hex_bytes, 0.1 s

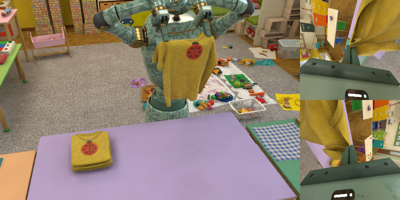R 67 450 1173, 18 65 -74, 15 -76 -63, 2. L 265 446 1217, 17 65 -74, -16 76 63, 3. Base. Camera 1683, 0 55 83, 100 1 0

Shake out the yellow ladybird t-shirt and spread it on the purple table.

800800800800800800FFF7FA7FD7FB800800800FFF800800800
